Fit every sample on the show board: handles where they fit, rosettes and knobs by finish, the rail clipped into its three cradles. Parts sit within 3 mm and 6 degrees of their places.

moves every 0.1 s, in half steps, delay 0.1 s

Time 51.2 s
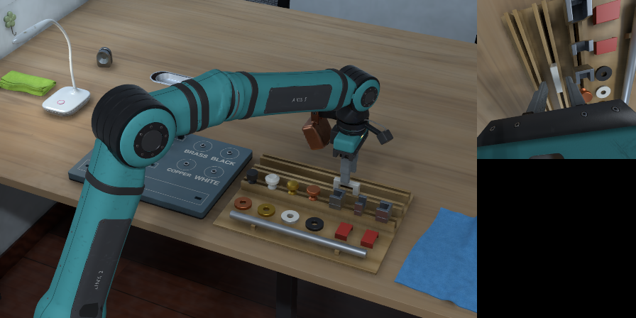C535 R559776621500600500456500410036

hold
hold
hold
R496496500
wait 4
R497516499
R497532499
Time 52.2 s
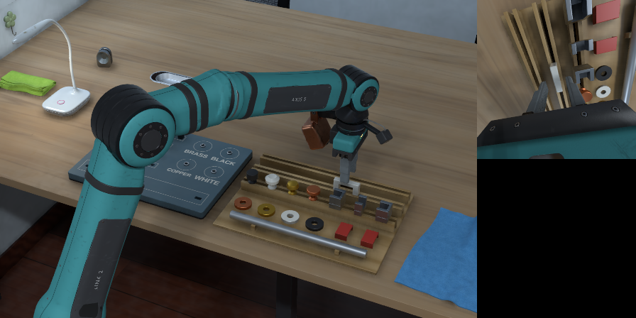C535 R558776621500600500456500410036

R497540499
R496534497
R496520497
hold
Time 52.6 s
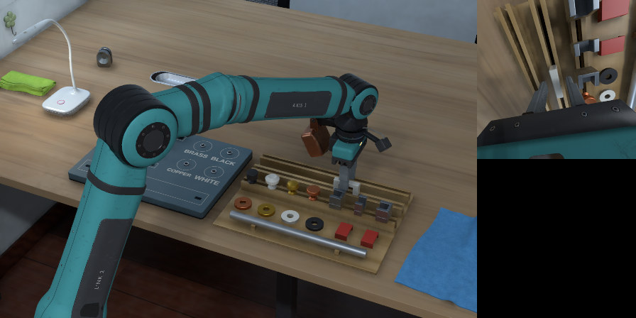C535 R558783621500600500456500410036

R499502498
hold
R499498498500500500464
hold
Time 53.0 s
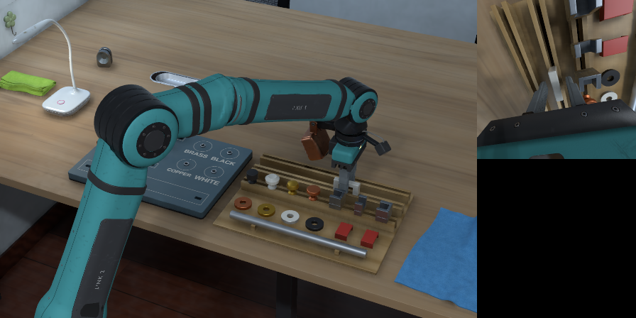C535 R558784621500600500456500410036

R497496499
hold
R497484499
R497462499
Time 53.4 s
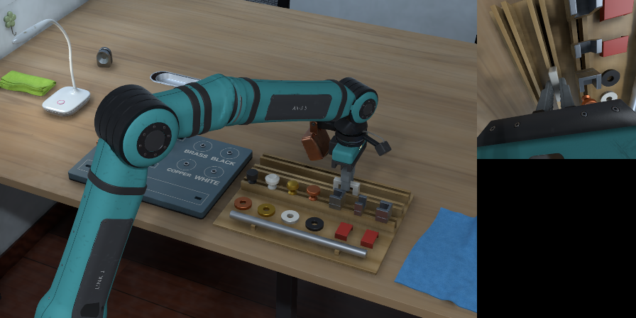C535 R558784621500600500456500410013

R489432501
R474404506
R445402516
R410424526
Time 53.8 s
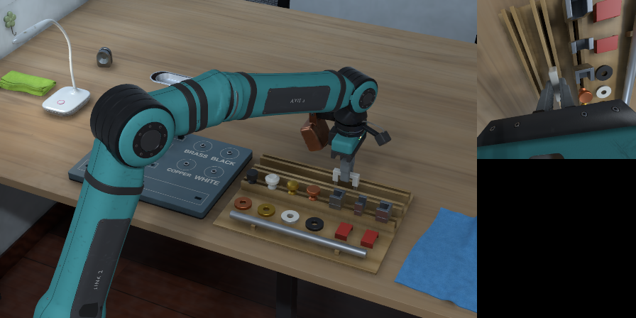C535 R555771622500600500456500410013

R383456533
R366480537
R362492537
R361496539
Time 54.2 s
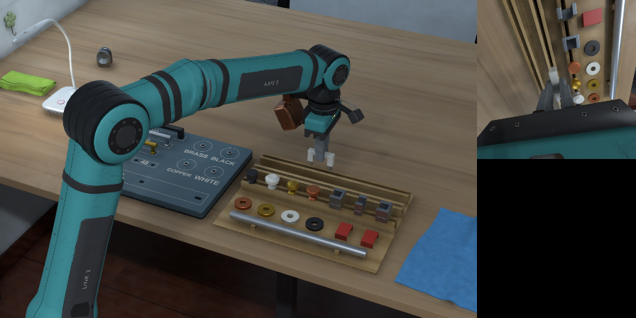C535 R537766627501600500456500410013

R361496539
R359496540
R358498538
R358498538
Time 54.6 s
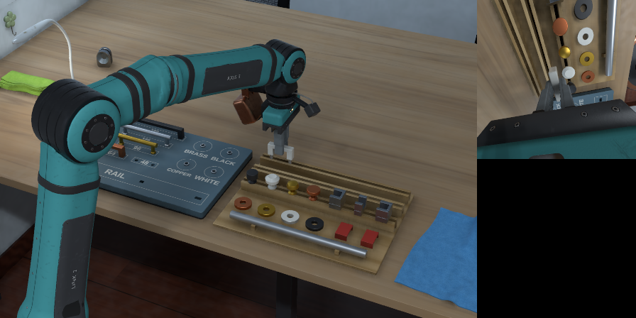C535 R514765634501600500456500410013

R360498538
R361496539
R361498539
R359496540
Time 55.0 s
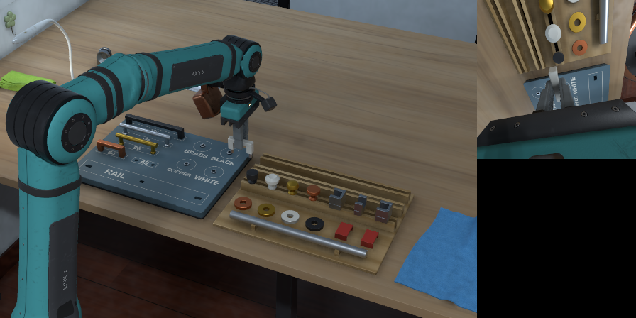C535 R491766641501600499456500410013

R359498540
R359496540
R361498539
R361498539
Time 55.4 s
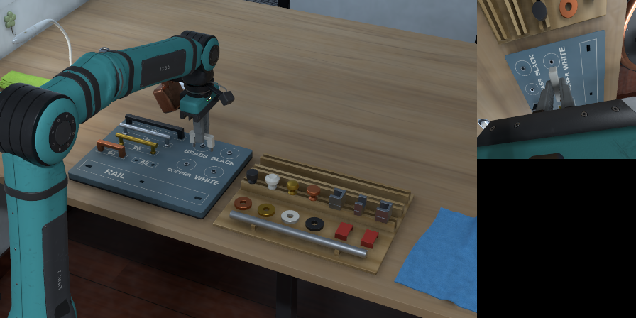C535 R468765647501600499456500410013

R365502538
R369508538
R389524532
R412542525
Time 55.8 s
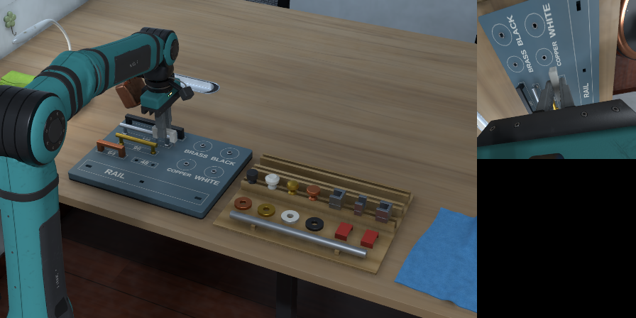C535 R445766654501600500456500410013

R443554515
R470558508
R487550502
R497538499
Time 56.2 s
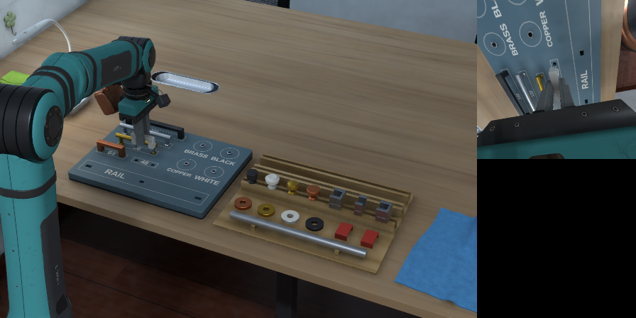C535 R436775657501600500456500410013

R499522498
R499510498
hold
hold
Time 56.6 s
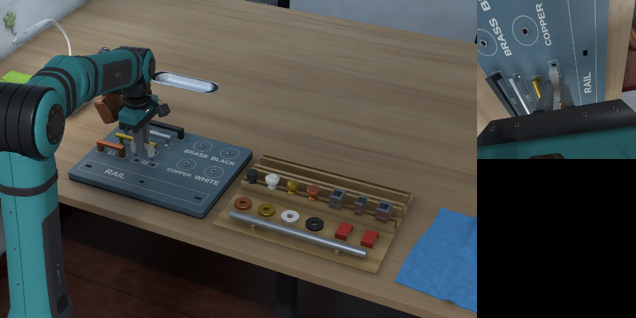C535 R436780657500600500456500410013

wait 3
R502498499
R504498498
hold
hold
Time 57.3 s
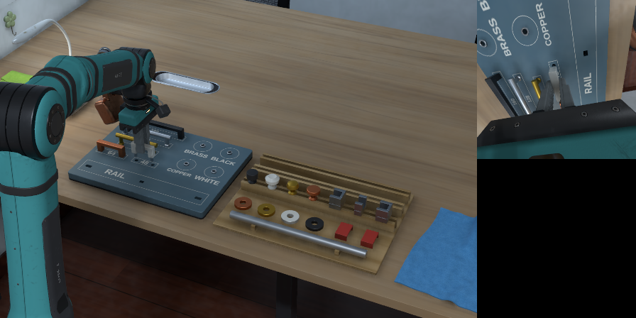C535 R436780657500600500456500410013

hold
R499506498
R499512498
R499518498
R501516497
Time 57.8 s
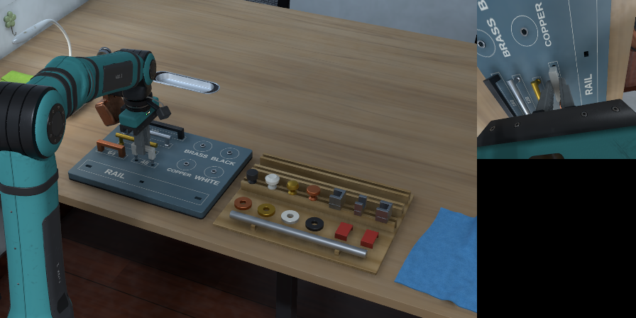C535 R436782657500600500456500410013

R502516499
R500518500
R499520498
R499520498
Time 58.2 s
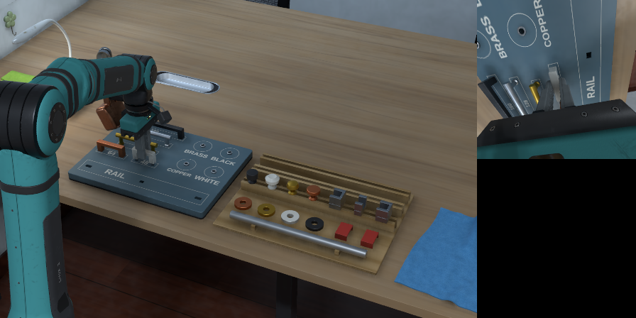C535 R436785657500600500456500410013

R499514498
hold
hold
R501508497500500500513
hold
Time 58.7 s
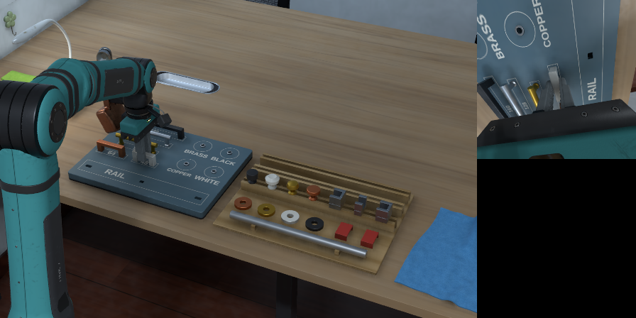C535 R436786657500600500456500410013

hold
R499496498
R499492498
R500474500
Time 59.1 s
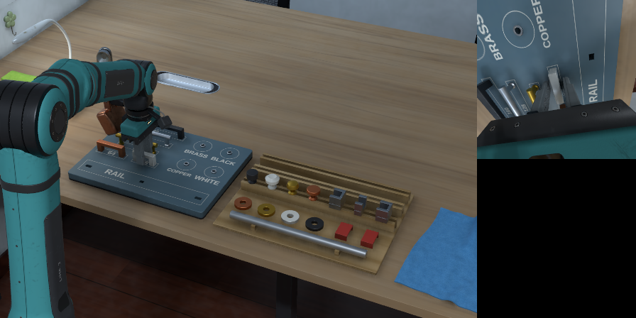C535 R436788657500600500456500410026

R503450496
R522424485
R545412469500500500528
R576428450
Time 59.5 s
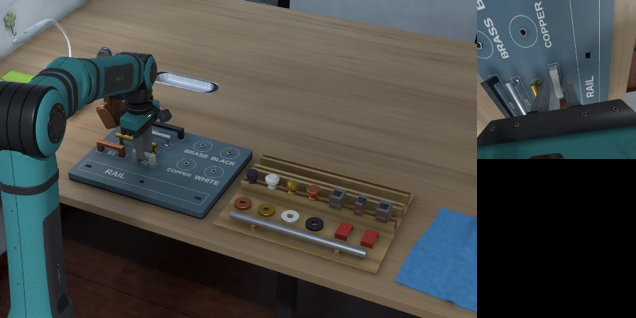C535 R438779656500600500456500410026

R599456434
R614480424
R620492421500500500500
R621496421
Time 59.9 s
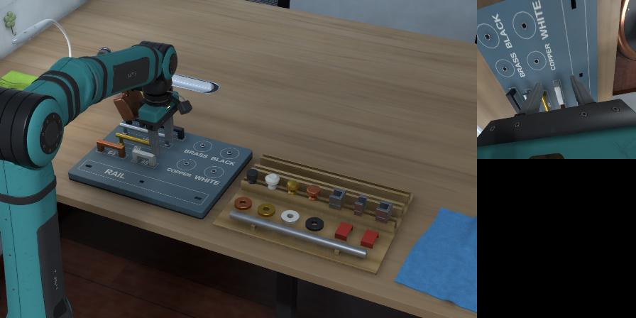C535 R454772645500600500456500410054

R621498421
R621498421
R620500421
R616502423
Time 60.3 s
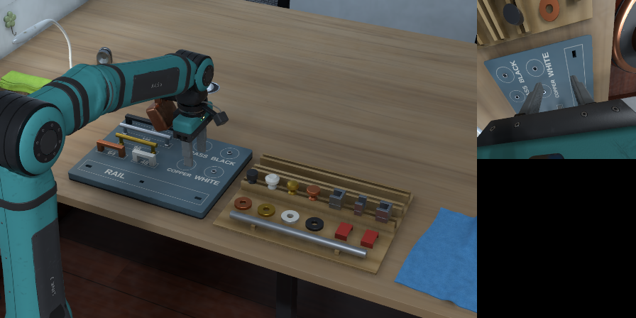C535 R474772632499600500456500410054

R609506427
R594518436
R576532450
R550544466
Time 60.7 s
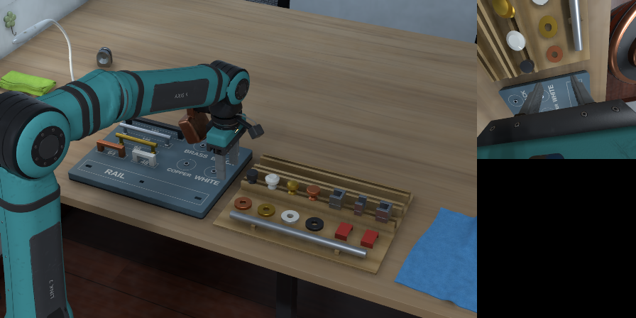C535 R492774621499600500456500410054

R530548479
R513540489
R504528494
R499516498
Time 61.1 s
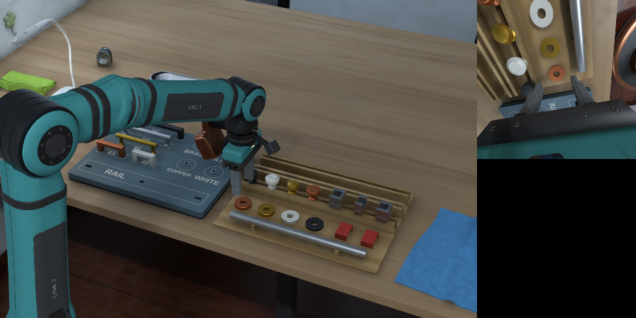C535 R498781617500600500456500410054

hold
hold
hold
hold
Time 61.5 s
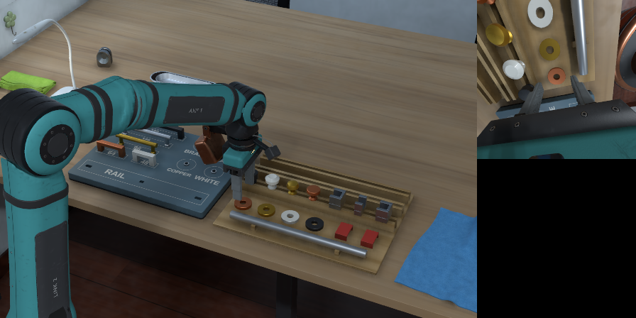C535 R498783617500600500456500410054

hold
hold
R497498499
R496498500
hold
R497496499
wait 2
R497512499
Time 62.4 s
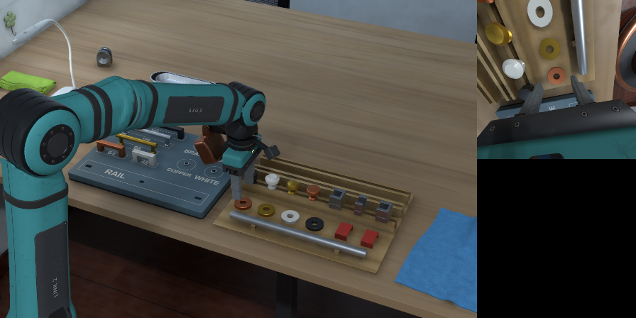C535 R497783617500600500456500410054

R497528499
R497542499
R499546498
R499538498
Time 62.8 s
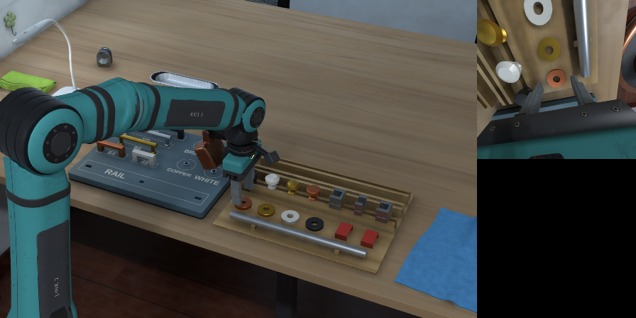C535 R497789617500600500456500410054

R499528498
R497514499
R497506499
R497502499
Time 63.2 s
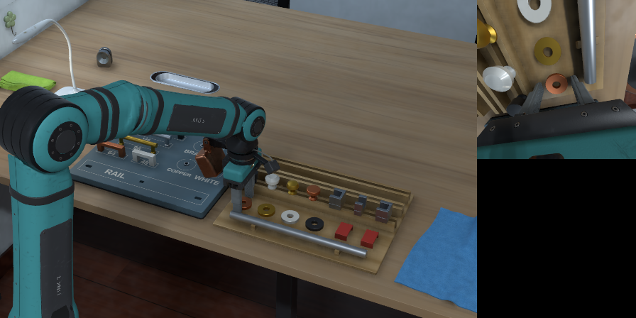C535 R497793617500600500456500410054

hold
R497498499500500500460
R497498499500500500460
R499498498500500500460
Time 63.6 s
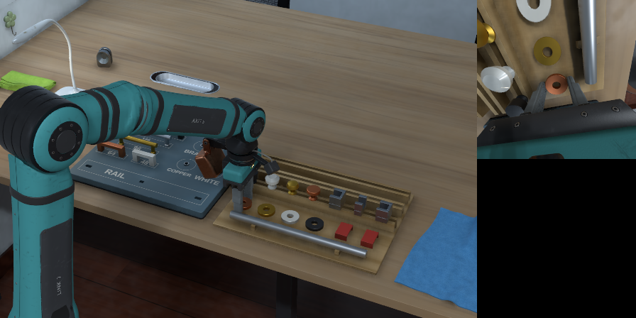C535 R497793617500600500456500410041

R499498498500500500490
R497486499500500500490
R496466502500500500490
R483444515501500497500
R462432536498500496500
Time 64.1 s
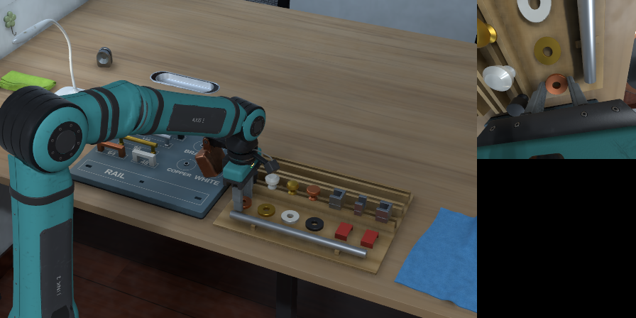C535 R497790618500600500456500410041

R437438562497500495500
R419458580496500493500
R411478591496500493500
R405492593496500493500
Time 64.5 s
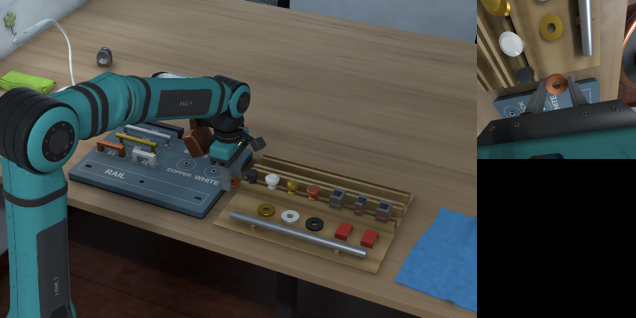C535 R487781628503600498456500410041

R409496592496500491500
R412498588497500490500
R421502579497500490500
R432504569498500492500
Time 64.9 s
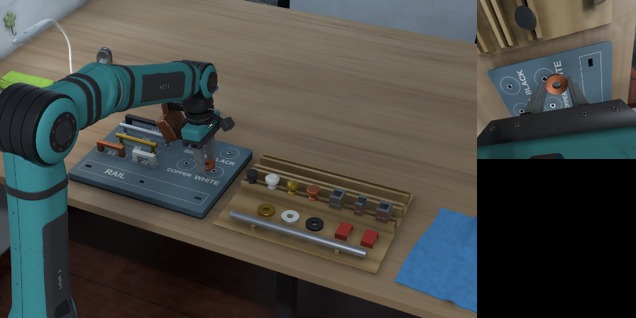C535 R472781643509599495456500410041

R445510556496500493500
R458516541497500495500
R471520528497500495500
R483518515
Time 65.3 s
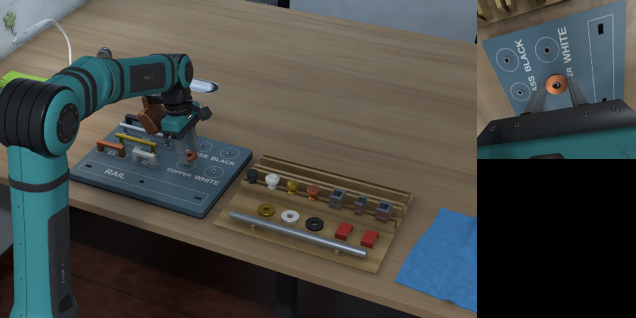C535 R463783653513599493456500410041

R494514505
R498508501
hold
hold
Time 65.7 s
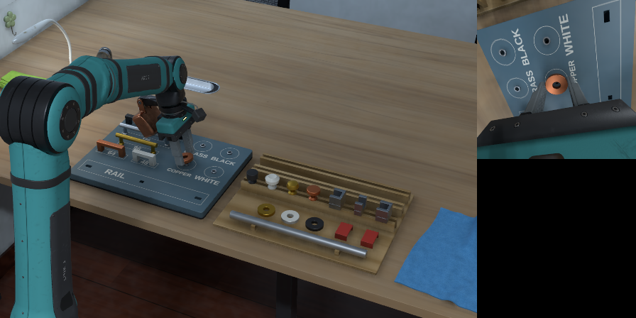C535 R462786654514599493456500410041

hold
hold
hold
R501498497
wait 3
R499504498
R500512500
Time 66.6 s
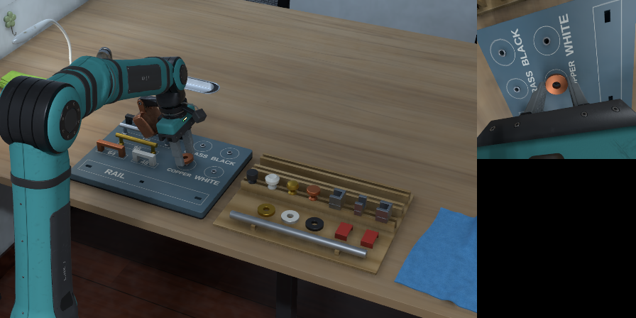C535 R462786654514599493456500410041

R502514499
R501512497
R503504496
R504500496502500504500
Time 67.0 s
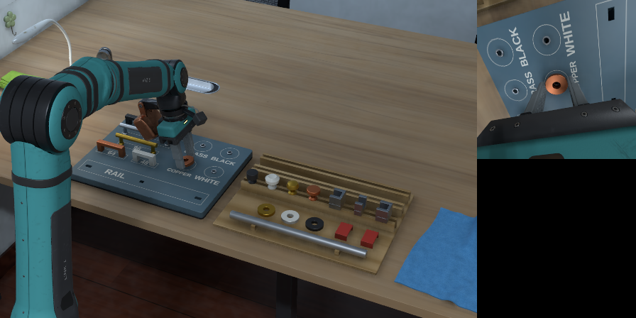C535 R462789654514599493456500410041

R504500496506500513500
R503504496511500522500
R501504497511500522500
R499506498509500518500
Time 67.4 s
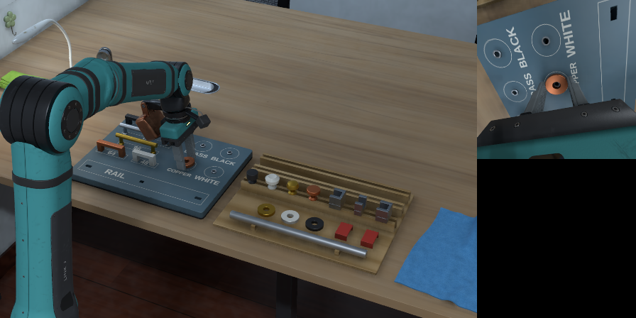C535 R463789654506600497456500410041

R497504499505500511500
hold
hold
hold
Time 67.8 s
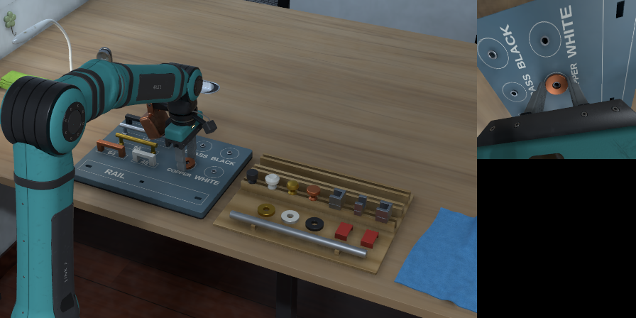C535 R463790654500600500456500410041

R499500498500500500513
hold
hold
hold
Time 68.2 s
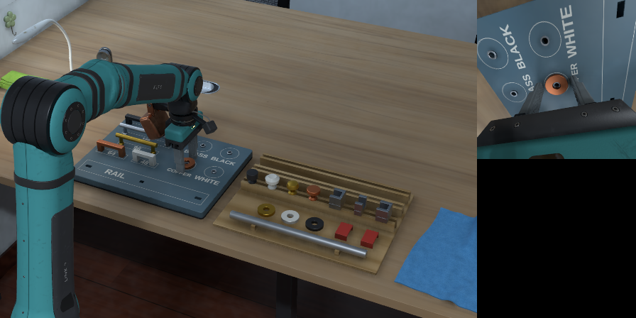C535 R463790654500600500456500410054

R499496498
R499480498
R501456497
R510426488
R525410474
R551422450
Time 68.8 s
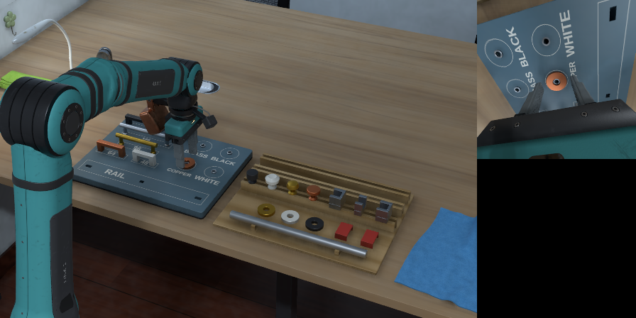C535 R463782653500600500456500410054

R575446430
R591474417
R597488412500500500500
R598494409
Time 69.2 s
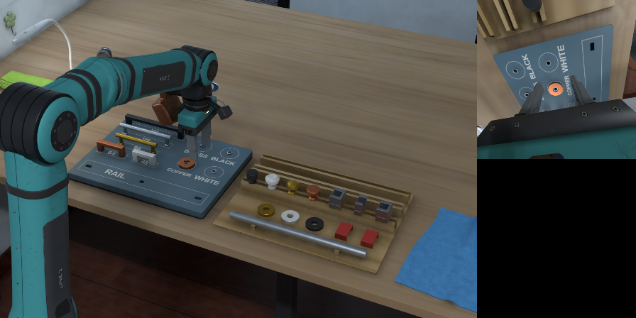C535 R476774642500600500456500410054

R598498409
R598498410
R597498412
R592500415
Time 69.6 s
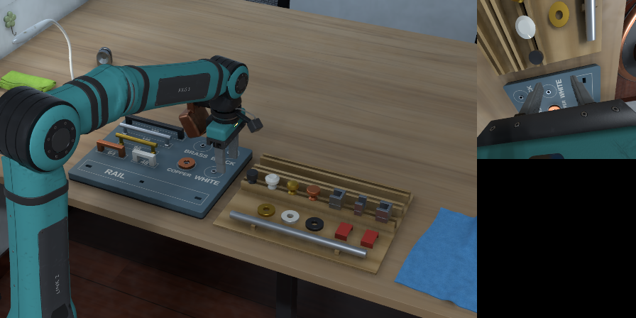C535 R492774627499600500456500410054

R585506423
R572516433
R558526445
R541534460
